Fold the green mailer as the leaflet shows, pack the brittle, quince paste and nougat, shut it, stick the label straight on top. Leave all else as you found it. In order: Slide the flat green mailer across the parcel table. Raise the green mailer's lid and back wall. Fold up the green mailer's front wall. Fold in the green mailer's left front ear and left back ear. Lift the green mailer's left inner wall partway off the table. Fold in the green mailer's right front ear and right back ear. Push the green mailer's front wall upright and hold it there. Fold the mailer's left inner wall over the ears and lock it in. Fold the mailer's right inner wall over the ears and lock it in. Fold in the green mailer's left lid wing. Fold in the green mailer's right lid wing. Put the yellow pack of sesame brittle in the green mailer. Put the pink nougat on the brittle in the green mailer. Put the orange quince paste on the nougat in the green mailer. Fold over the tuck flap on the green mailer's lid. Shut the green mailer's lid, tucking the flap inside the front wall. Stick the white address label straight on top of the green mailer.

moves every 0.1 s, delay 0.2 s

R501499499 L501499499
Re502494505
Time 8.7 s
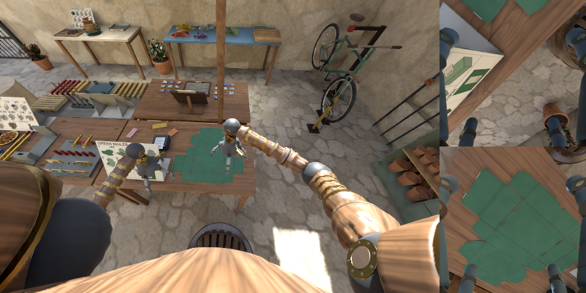C556 R515703370500600500400500510195t500390679i609500679m500609679r391500679e601640311 L401717344500600500600500490195t500610679i610500679m500390679r390500679e372650243

Re507485511
Re510479515
R501499499e510477517
Re509476517
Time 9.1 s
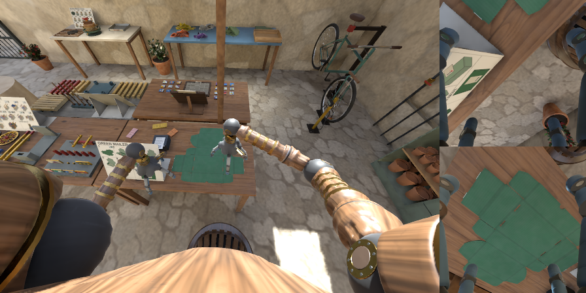C556 R515703370500600500400500510195t500390679i609500679m500609679r391500679e602638313 L401717344500600500600500490195t500610679i610500679m500390679r390500679e372650243

Re508475516
Re506475516
Re505475516
Re504475515
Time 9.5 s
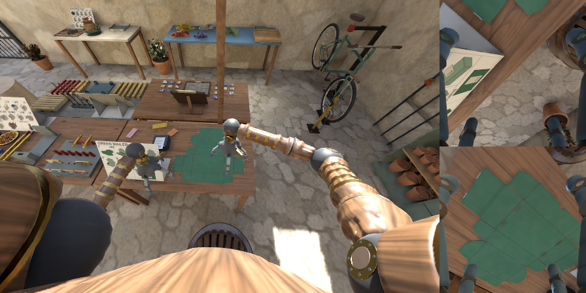C556 R515703370501600500400500510195t500390679i609500679m500609679r391500679e606627320 L401717344500600500600500490195t500610679i610500679m500390679r390500679e372650243

Re503474515
Re502478512
hold
hold
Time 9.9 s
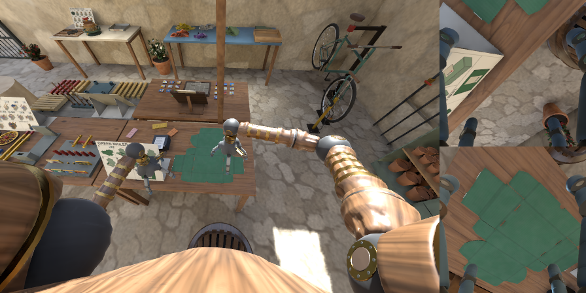C556 R515703370501600500400501510195t500390679i609500679m500609679r391500679e608616326 L401716344500600500600500490195t500610679i610500679m500390679r390500679e372650243

hold
hold
R515482502502500499500 L522493496
R530465505503500498500e524477499 L544487493e511509509
R537459506503500498500 L553485494501504501500e511509514
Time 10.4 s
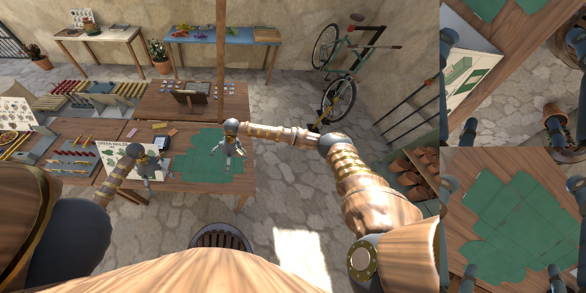C556 R515703370500600500400500510195t500390679i609500679m500609679r391500679e609613328 L401717344500600500600500490195t500610679i610500679m500390679r390500679e372650243

R537460506503499497500 L551486497503508502500e509507518
R535460508504499497500 L549488500504512503500e507506521
R532460511504500496500 L547489502504515504500e506504526
R531462515505500495500 L546490503505516504500e507503529
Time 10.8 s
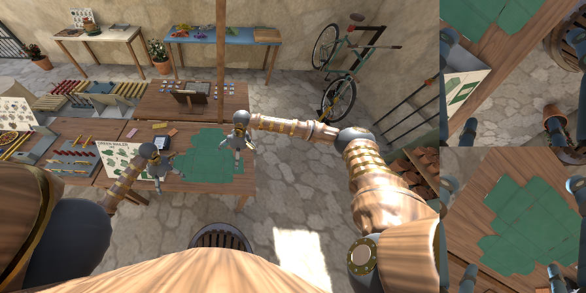C556 R529687373503600505400503509195t500390679i609500679m500609679r391500679e620603326 L421711342499600502599502485195t500610679i610500679m500390679r390500679e376653247

R531464519507499494500 L546491503505517504500e508504529
R530466523508499493500 L546490503506517504500e511504530
R529468527509499492500 L546490503506517504500e513504531
R528469529510499492500 L546490503506517504500e515504533
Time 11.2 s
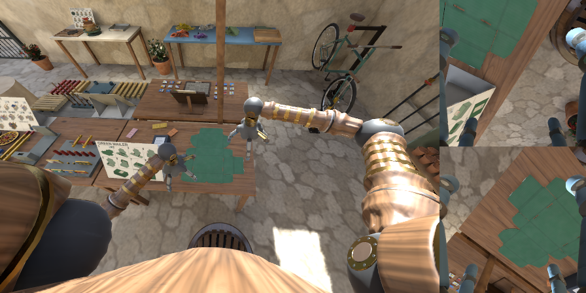C556 R543670380510599514401509509195t500390679i609500679m500609679r391500679e629591324 L441707344493599510592510462195t500610679i610500679m500390679r390500679e378655259

R526472528510499493500 L543491503505516503500e522509525
R516482517506500495500 L527494502503510501500e519509511
R506493505
L499499499501500500500
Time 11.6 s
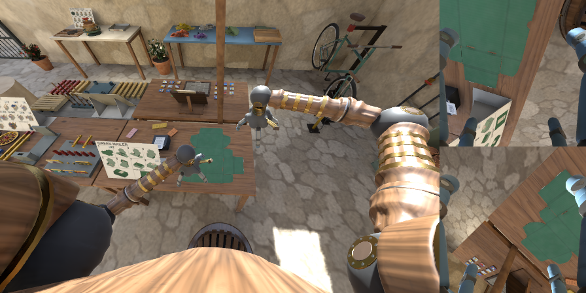C556 R555657393520594528402518509195t500390679i609500679m500609679r391500679e633579324 L460703346491598520578519441195t500610679i610500679m500390679r390500679e385657271

hold
hold
L500500499
hold
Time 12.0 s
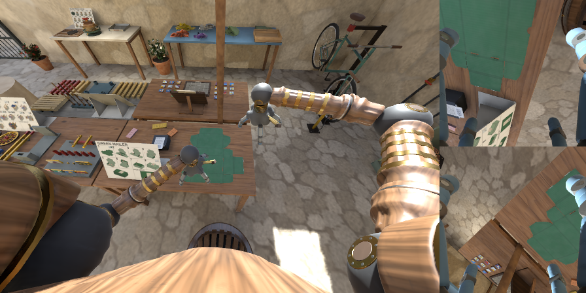C556 R557655395522593529402520510195t500390679i609500679m500609679r391500679e632578325 L463702347491597522577521439195t500610679i610500679m500390679r390500679e387658272

hold
R500499497 L500499498
hold
hold
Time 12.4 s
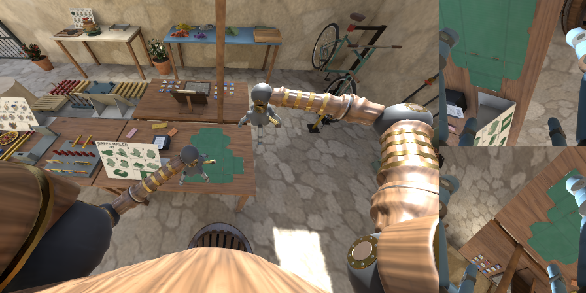C556 R557655395522593529402520510195t500390679i609500679m500609679r391500679e632578325 L462702347491597522577521439195t500610679i610500679m500390679r390500679e387658272

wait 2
L500500498
hold
L501500498
L501501497499501499500
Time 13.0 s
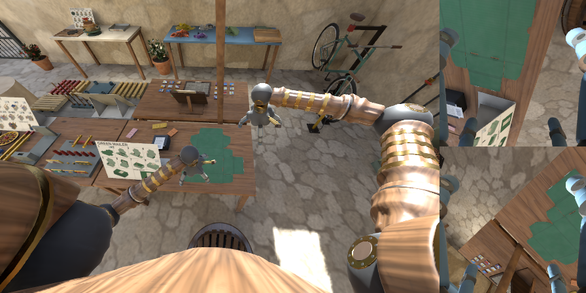C556 R557655395522593529402520510195t500390679i609500679m500609679r391500679e632578324 L463702346491597522577520439195t500610679i610500679m500390679r390500679e387658272

L501502496
L500502496500501500500e503503496
L501501496500502500500e504504495
L501501495499502499500e504503496
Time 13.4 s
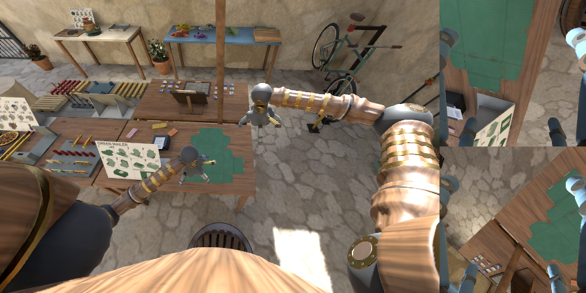C556 R557655395522593529402520510195t500390679i609500679m500609679r391500679e632578324 L463703346492597521576519438195t500610679i610500679m500390679r390500679e386658271

L501502495499501499500e503502496
L502503495499501499500e504503495
L502503494499502499500e504503494
L502503493499503499500e504504493
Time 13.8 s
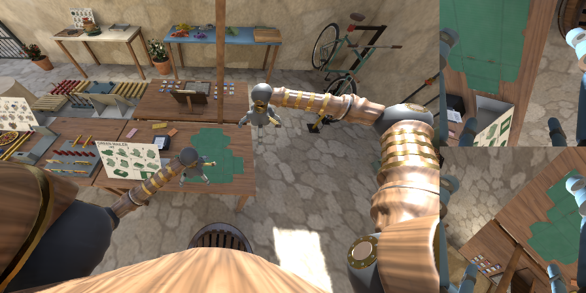C556 R557655395522593529402520510195t500390679i609500679m500609679r391500679e632578324 L463704344493598520575518437195t500610679i610500679m500390679r390500679e387659268

L503503493499503498500e505504493
R500499499 L504504493499502498500e506504493
L504504493499502498500e506504492
L504503493499503498500e506504492
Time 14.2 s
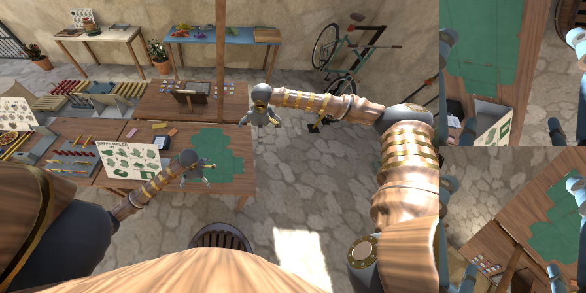C556 R557655395522593529402520510195t500390679i609500679m500609679r391500679e632578324 L465705342496598519573516433195t500610679i610500679m500390679r390500679e388660265

L504503492499504498500e507504491
L505503492499503498500e508505491
L506503492499503498500e509505491
L507503493499504498500e509505491
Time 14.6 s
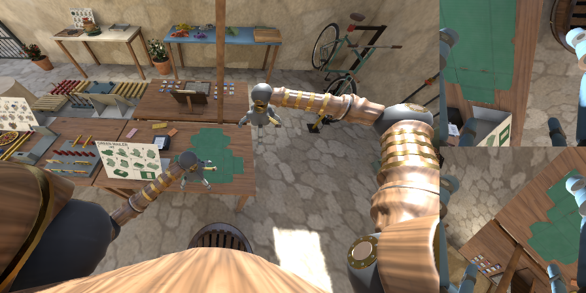C556 R557655395522593529402520510195t500390679i609500679m500609679r391500679e632578325 L467707339500599517570512430195t500610679i610500679m500390679r390500679e390662260

L507503493499504497500e509505490
L508503493499504497500e509506489
L508502493500504497500e510506489
L509501493500504497500e511506489
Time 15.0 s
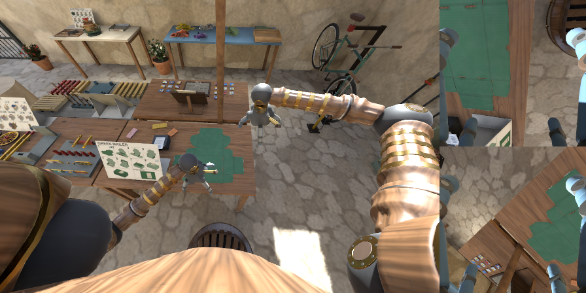C556 R557655395522593529402520510195t500390679i609500679m500609679r391500679e632578325 L470709336504599516567509426195t500610679i610500679m500390679r390500679e392664256

L510501494500504497500e512505490
L511500495500505496500e513505490
L512500495500505496500e513506490
L512499495501505496500e514506490
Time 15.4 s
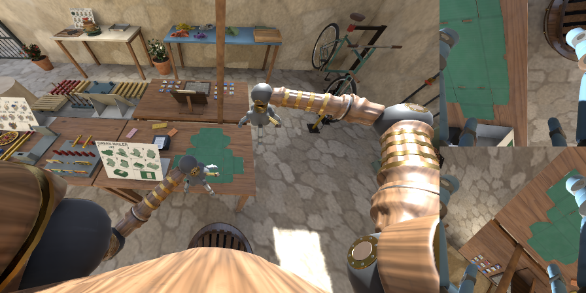C556 R557655395522593529402520510195t500390679i609500679m500609679r391500679e632578325 L474710334510598515562506422195t500610679i610500679m500390679r390500679e396666251

L512498497501505496500e514506490
L513497498501505496500e515505491
L513497498502505496500e516505491
L513496500503505495500e516506491
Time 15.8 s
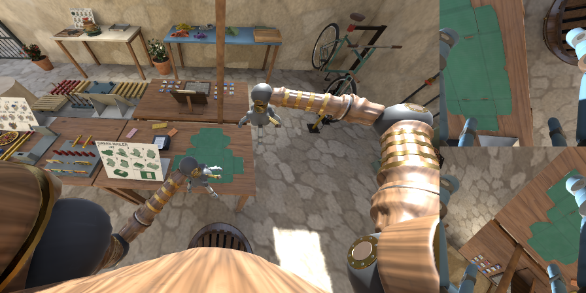C556 R557655395522593529402520510195t500390679i609500679m500609679r391500679e632578325 L480709332517597515556503417195t500610679i610500679m500390679r390500679e401668246

L515495501503505495500e517506492
L515493502503505495500e518505494
L515492503504505496500e518504494
L515491505504506496500e518505495
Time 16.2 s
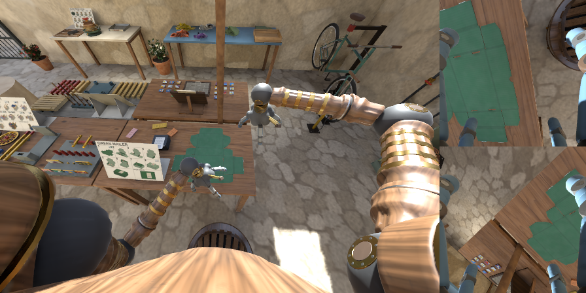C556 R557655395522593529402520510195t500390679i609500679m500609679r391500679e632578325 L486708333525595517549502413195t500610679i610500679m500390679r390500679e407670242

L514490506505506495500e518505496
L514489507506505495500e518505496
L514488509506505496500e519504498
L514487510506505496500e519503500
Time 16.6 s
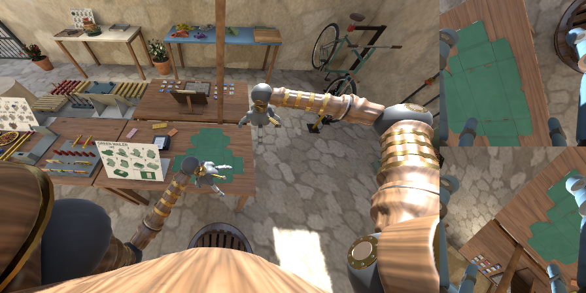C556 R557655395522593529402520510195t500390679i609500679m500609679r391500679e632578325 L493704336533592520542505409195t500610679i610500679m500390679r390500679e414671239

L514486512507505496500e519503500
L513484513508505496500e518504501
L512482515508505496500e518504503
L511482515509505497500e518503504
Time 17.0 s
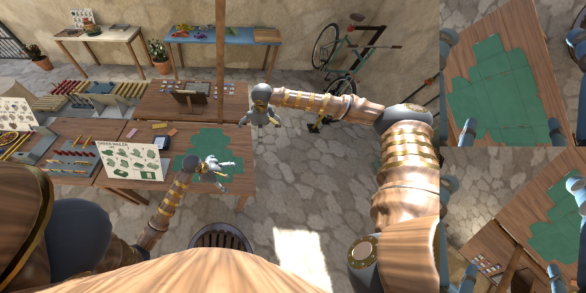C556 R557655395522593529402520510195t500390679i609500679m500609679r391500679e632578325 L500699341540588526535511407195t500610679i610500679m500390679r390500679e422673238

L510481517509505497500e518503505
L508480518510505497500e517502506
L507478519510505497500e516502507
L506477520511505498500e516502508
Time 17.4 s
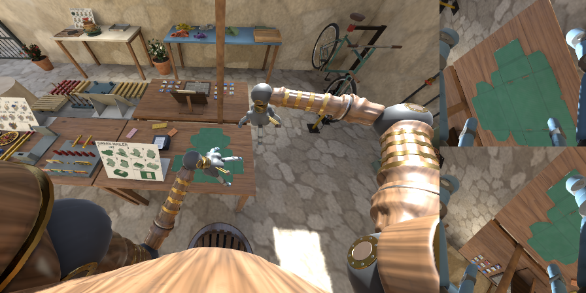C556 R557655395522593529402520510195t500390679i609500679m500609679r391500679e632578325 L505690348546582533528522407195t500610679i610500679m500390679r390500679e429674239

L504476521512504499500e515502509
L502476522512504499500e514502511
L501475522512504499500e513501512
L500473523512503500500e512500513
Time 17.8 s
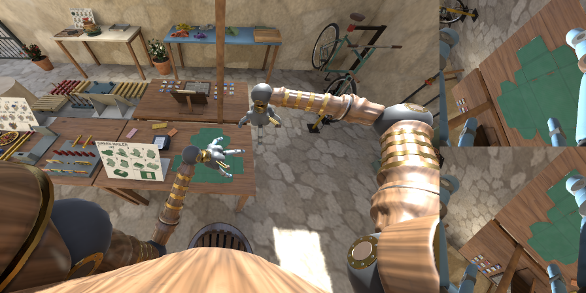C556 R557655395522593529402520510195t500390679i609500679m500609679r391500679e632578325 L508680358551575542522536409195t500610679i610500679m500390679r390500679e436675242

L498473523513503501500e511500514
L496472523513503501500e510500514
L494472522513503502500e508500515
L494470522514503503500e507500516
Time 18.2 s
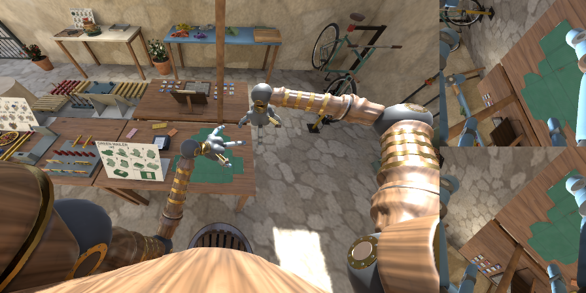C556 R557655395522593529402520510195t500390679i609500679m500609679r391500679e632578325 L509669369554566552516553416195t500610679i610500679m500390679r390500679e441675247

L494471521514504503500e506500517
L493470520513504504500
L493470518513504505500
L494470516513505505500
